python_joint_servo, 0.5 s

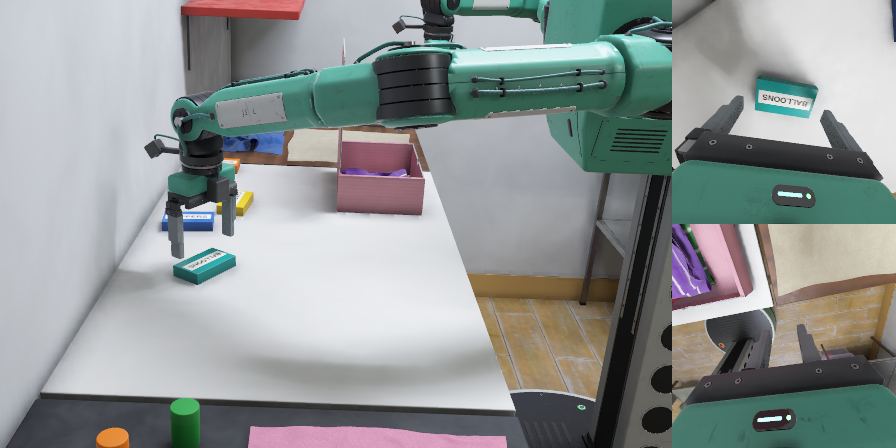R joints 83 100 -78 139 94 -92 39, 324 -433 192, 0 0 -100, -1 -100 0, 36. L joints 89 22 -108 57 99 -75 0, 760 201 60, 0 1 -100, -55 -83 -1, 110. Torso joints 616. Base. Camera 551 1363 570, -1 -93 -38, -100 -1 4
right.servo_j([1.444, 1.751, -1.366, 2.422, 1.642, -1.602, 0.681])
right.gripper.move(0.036)
left.servo_j([1.559, 0.381, -1.885, 0.987, 1.735, -1.303, 0.001])
left.gripper.move(0.110)
torso.move(0.616)
base.move(0.000, 0.000, 0.000)

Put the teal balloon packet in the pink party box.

left.servo_j([1.503, 0.361, -1.905, 0.947, 1.728, -1.240, -0.006])
